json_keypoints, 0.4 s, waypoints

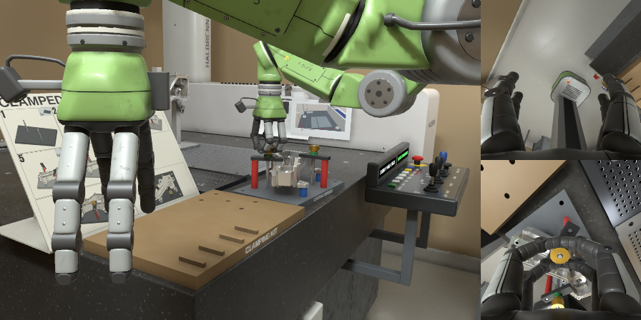R 542 -319 959, 0 0 -100, 73 -69 0, 0, tips 19 -4 130, 18 4 130, -18 6 131, -18 -2 131. L 415 396 1025, 0 0 -100, 49 -87 0, 126, tips 18 74 147, 18 -74 147, -18 -74 147, -18 74 147. Base. Camera 174 664 1157, 40 -89 -20, -91 -42 2
{"right": {"points": [541.7, -318.4, 1079.1, 534.5, -311.8, 959.0, 549.1, -325.5, 959.1], "thumb": [18.9, -4.1, 130.2], "index": [18.4, 4.2, 130.2], "middle": [-18.4, 6.3, 131.2], "ring": [-18.4, -2.0, 131.0]}, "left": {"points": [414.6, 396.2, 1144.7, 450.8, 332.8, 1024.7, 378.6, 459.8, 1024.8], "thumb": [18.4, 74.0, 146.6], "index": [18.4, -74.1, 146.5], "middle": [-18.4, -74.1, 146.5], "ring": [-18.4, 74.1, 146.5]}, "base": [0.0, 0.0, 0.000]}

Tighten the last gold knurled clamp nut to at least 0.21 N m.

{"right": {"points": [541.3, -316.8, 1078.8, 536.3, -308.2, 958.8, 546.2, -325.9, 958.9], "thumb": [18.5, 7.9, 122.2], "index": [18.4, -10.9, 118.8], "middle": [-18.4, -13.3, 118.2], "ring": [-18.4, 12.9, 118.6]}, "left": {"points": [414.6, 396.2, 1144.9, 450.8, 332.8, 1024.9, 378.5, 459.8, 1024.9]}, "base": [0.0, 0.1, 0.000]}
